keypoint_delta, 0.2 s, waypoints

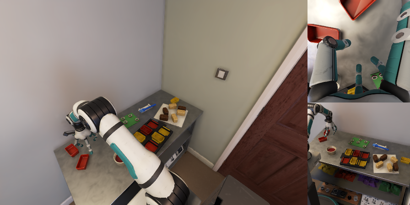R -476 770 525, -6 100 5, 60 -1 80, 72, tips 0 -44 147, 113 -37 129, 26 36 147, -26 36 147, -110 -36 132. Base. Camera 866, 0 62 78, 100 0 0

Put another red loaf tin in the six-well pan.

R449500487494500497498501505t500500500i500500500m500501500r500500500l497499497 B500500500
